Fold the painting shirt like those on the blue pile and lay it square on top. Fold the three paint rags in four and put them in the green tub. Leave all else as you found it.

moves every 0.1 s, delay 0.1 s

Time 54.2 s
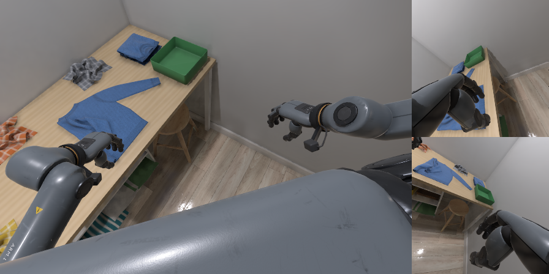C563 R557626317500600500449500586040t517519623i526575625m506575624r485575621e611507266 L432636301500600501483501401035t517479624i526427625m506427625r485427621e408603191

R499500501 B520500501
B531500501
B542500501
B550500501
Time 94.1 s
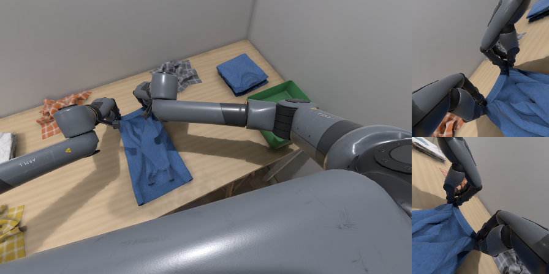C563 R448647356494599512420488559000t515542624i524553625m506554625r487548621e556598309 L419647343494599511505511401000t516461624i524448625m506449625r487452621e379572240

R510481481508500505500 L510480482508500505500e496495484
R510484479508500504500 L511482480508500504500e497495485
R511486478508499503500 L512485478507500504500e497496484
R512487477507499503500 L512486478507500504500
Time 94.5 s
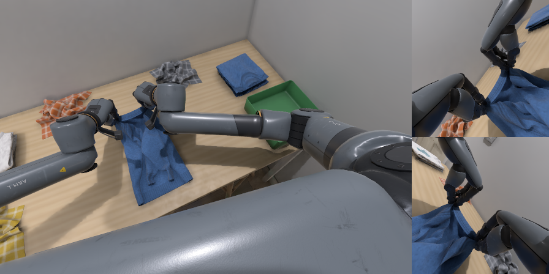C563 R451638348487596524422475557000t515542624i524553625m506554625r487548621e565602304 L423638336487596523504524403000t516461624i524448626m506449625r487452621e377569233

R512489476507500504500e519506486 L513488477507500504500t504472487
R512491476506500504500 L512490477507500504500
R510494480505500503500 L511494480505500503500
R507497485504500502500 L508497485503500502500
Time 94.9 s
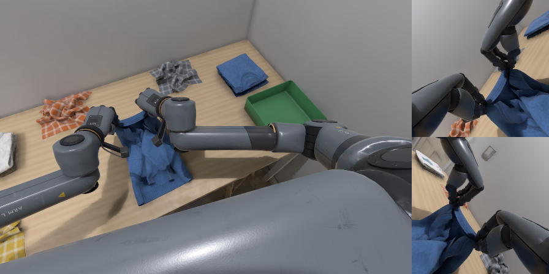C563 R457632339481592534423465554000t515542624i524553625m506554625r487548621e573604298 L428632326481592533503534406000t516461624i524448626m506449625r487452620e377569226

R504499492 L504499493
L501500498
L500500500500500500500
hold
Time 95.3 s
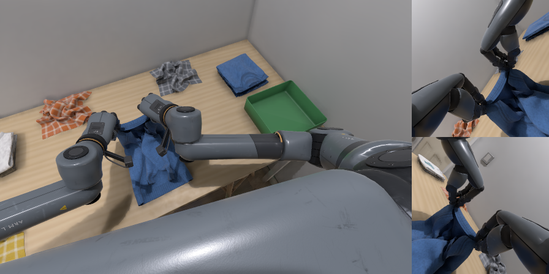C563 R459631335480591537424461552000t515542624i524553625m506554625r487548621e576606295 L431631322480591536502537407000t516461624i524448626m506449625r487452620e377570224

hold
R502500496501500500500 L502500496501500500500
R504500491 L504500492502500501500
R507501486502500501500 L507501487503500501500
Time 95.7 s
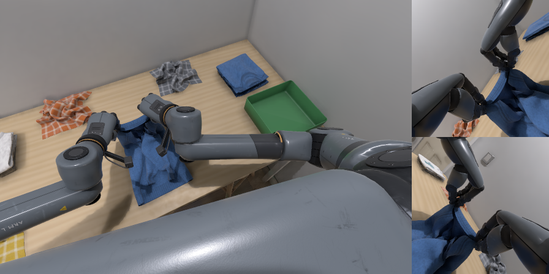C563 R459631334480590538424461552000t515542624i524553625m506554625r487548621e577606294 L431631321480591537502538408000t516461624i524448626m506449625r487452620e377570223

R509501483503499502500 L510501483503500502500
R510502479504499502500 L512502481504500502500
R511503478504500502500 L512502479505500502500e502505493
R511504478504500502500 L512503479505500502500
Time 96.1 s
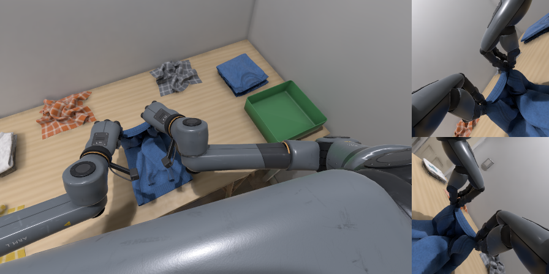C563 R462632328478588541425458550000t515542624i524553625m506554625r487548621e581608289 L434632315477588541501542409000t516461624i524448626m506449625r487452620e378572220

R510504478504500502500e514502484 L511504480504500502500
R510505479 L511506480
R510506480 L511506480
R510509481 L510509481
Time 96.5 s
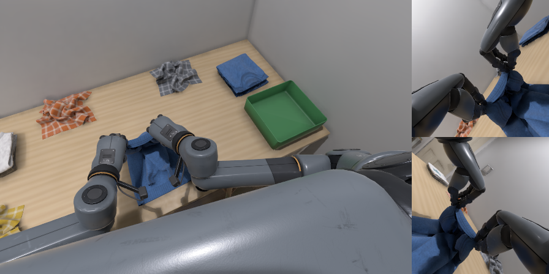C563 R468633318476585546426453548000t515542624i524553625m506554625r487548621e587609280 L440633305475585546500547412000t516461624i524448626m506449625r487452620e379576216

R511512481499499500500 L510512481
R511515481 L510514482499500500500
R510516483498500499500 L510516483498500499500
R509516484 L509516484498501499500
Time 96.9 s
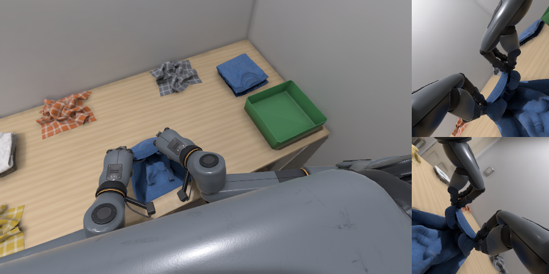C563 R471638311475586545426453548000t515542624i524553625m506554625r487548621e591609275 L444638298475586546500547412000t516461624i524448626m506449625r487452620e381579213

R508516485498500499500 L508516484497501499500
R508517485497500498500e506499493 L508516486497500498500
R508517486496500498500e504499496 L507517487496500498500
R507517489496500498500e503499495 L506517488496500498500
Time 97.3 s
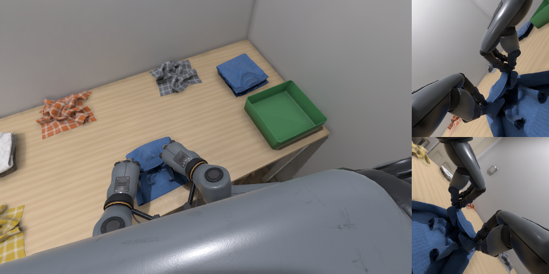C563 R475645304477588543425456550000t515542624i524553625m506554625r487548621e594609270 L448645292477588543500544410000t516461624i524448626m506449625r487452620e383582211

R506516491496500498500 L505516490496500498500
R504513493497500498500 L504513493497500498500
R503509495 L503509495e501503502
R501505497 L501504497
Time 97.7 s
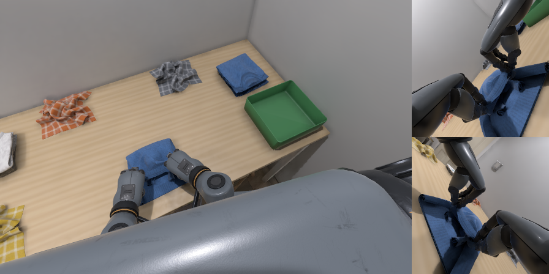C563 R477651300480590538424461552000t515542624i524553625m506554625r487548621e595609268 L450652287480590538501539408000t516461624i524448626m506449625r487452620e385585210

hold
R500500500
L500500500
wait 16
R500500500499500500500 L500501500499500500500
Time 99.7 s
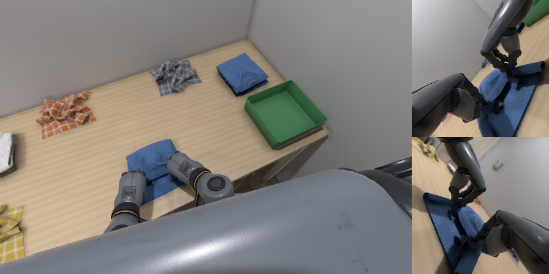C563 R478653299480591538424462552000t515542624i524553625m506554625r487548621e595609267 L450653287480590538502539408000t516461624i524448626m506449625r487452620e385585210

R500501500498500499500 L500501500498500499500
R500501500497500498500 L500501500497500498500
R500501500496500498500 L500501500496500498500
R500502501496500498500 L501502499496500498500
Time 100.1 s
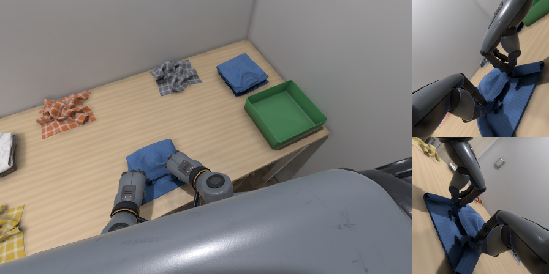C563 R478653299482592534423466553000t515542624i524553625m506554625r487548621e595609268 L450653286482592534502535406000t516461624i524448626m506449625r487452620e384584210

R499502501495501498500 L501502499496500498500
R499502501495501497500 L500502499495500497500
R499501500496500497500 L500502500495500497500
R500502500496500498500 L500502500495500498500
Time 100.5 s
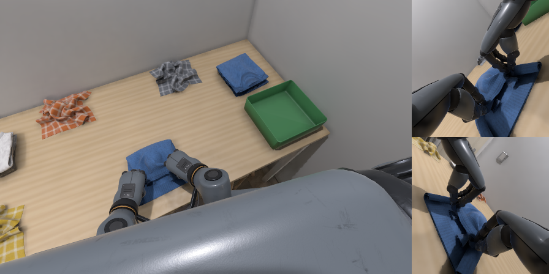C563 R478654299485595528422471556000t515542624i524553625m506554625r487548621e594609270 L450654286485595528504529404000t516461624i524448626m506449625r487452620e384583211

R500502501495500498500 L501502499495500498500
R500502501495500497500 L501502499495500497500
R499502500496500497500 L500502500496500497500
R499502500496500498500 L500502500496500498500
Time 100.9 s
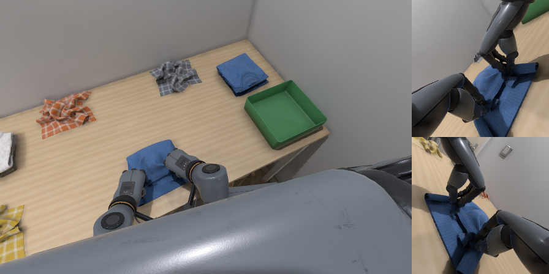C563 R477655298489597521421479557000t515542624i524553625m506554625r487548621e592609272 L451655286489597521505521402000t516461624i524448626m506449625r487452620e383582211

R500502501495501498500 L500502499495500498500
R500502501495501497500 L500502499495500498500
R500502500496500497500 L500502500496500498500
R500502500497500498500 L500502500497500498500
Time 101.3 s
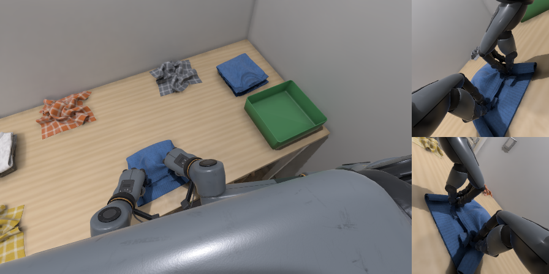C563 R477656298493599514420486559000t514542624i524553625m506554625r487548621e591610274 L451656285492599514505515401000t516461624i524448626m506449625r487452620e382581212

R500501501498500499500 L500502499497500499500
hold
hold
hold
hold
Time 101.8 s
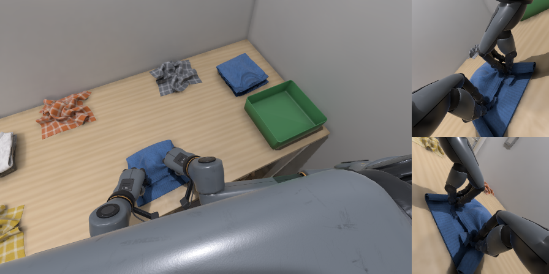C563 R477656298493599512420487559000t514542624i524553625m506554625r487548621e590609275 L451657285493599512505512401000t516461624i524448625m506449625r487452620e382581213

R500501499497500499500t505524489i499486494m500493496r500502500 L500501499498500498500t504476489i499517493m500507496r500498501
R501502499495500498500t504508496i500499498m500502498r499510501 L500501498496500497500t502491496i500503498m500497499r499492501
R502501499495501497500t502488500i501512500m500513500r499515501e498498508 L500501497494500497500t501509499i501488499m500484501r498480502
R503501498495501496500t502481500i502516500m500512499r498517500 L501502497494500497500t501515500i502483500m500487500r499484500
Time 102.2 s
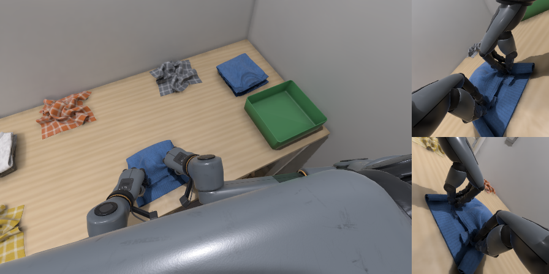C563 R478657298495600508420492559000t515543623i524554625m506556625r487553621e590609276 L451657284496600508506508401000t516461623i524447626m506447625r487448621e382580213

R503501497494500497500t502478501i502516500m500514500 L501502496494500497500t500518501i502483500m500487499r499491499
R502501496494500497500t501488500i501513499m500511499r499508499 L502501496495500497500t500511501i501485499m500491499r499493499
R503501495495500497500t500496500i501510499m500508500r500505500 L502500496495500497500t500504500i501490498m500495500
R503501495495500497500 L502500495495500497500
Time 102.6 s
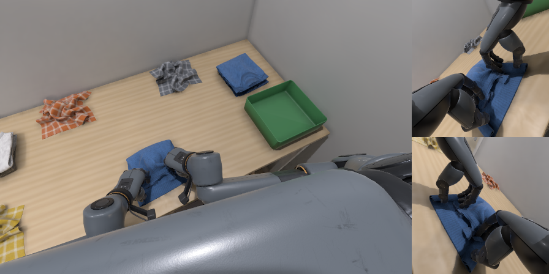C563 R479657296500600500420500560032t517523623i526571624m506572624r486568621e589609279 L452657282500600500506500400031t517477624i526429624m506431624r486433621e381578213

R503501495494500497500 L502501494494500497500t500499500
R503501494494500497500t500507499i500501500 L503501493494500497500t500497500i501495501r500501500
R504501493494500496500t501515497i500494500m500497500 L504501493494500497500t500492499i500501501m500501499r500502500e498496504
R504501492495500497500t502523494i499488499m500494499 L504501492495500497500t501486497i499506500m500503499e499496505
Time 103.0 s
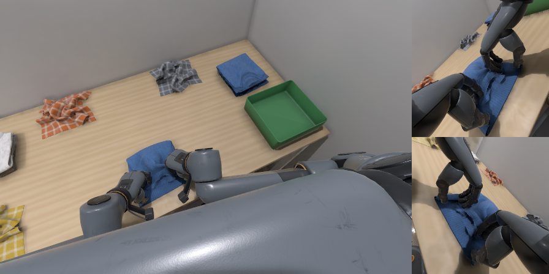C563 R481657293505599490420510559029t517529623i526575624m506575624r485570621e589608280 L453658279505599491506490401032t517474623i526422624m506430624r485431621e380576214

R503502494497500498500t502523492i499486498m500493498 L503501494497500498500t501482495i499512499m500505498e499498502
Rt501514495m500495499r500499500 Lt500506501i500502501m500499501r500498500e500500499
Rt498480505i500504502m500500502r500501500 Li500502501r500498500
Ri501508503m500502503 Lt499514503
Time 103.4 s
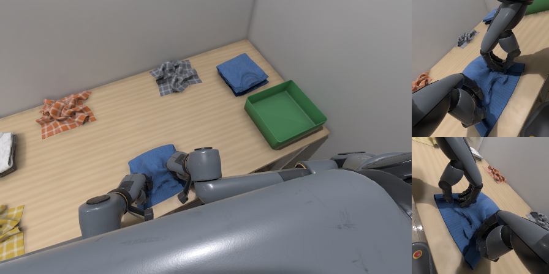C563 R482658291506599488420512559000t519549616i525563622m506568622r485570621e589609280 L454658277507599488505488401019t518466622i526429624m506432624r485431621e379575215

Ri501509503m500503503r500501500 Li500502501
Ri501508502 Lm500499500
Rm500502501
Ri501506501
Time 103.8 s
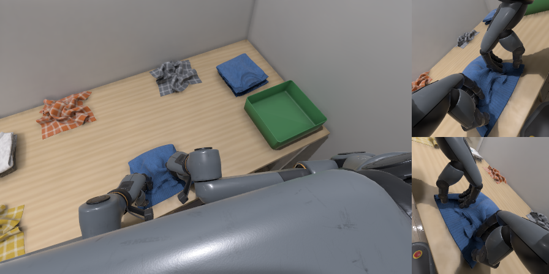C563 R482657291506599488420512559029t516524623i526570625m506570625r485571621e589608280 L454658277507599488505488401029t517476623i526430625m506430625r485430621e379575215

hold
R500501501i501506500m500502500 L499500500
R501495501501500500500 L499494500500500501500i500501499
R502488502502500501500 L499488500501500502500
R502484502503500501500 L500489501502500502500e508511477
R503483502503500502500i500499500m500499500 L499495500e512515470
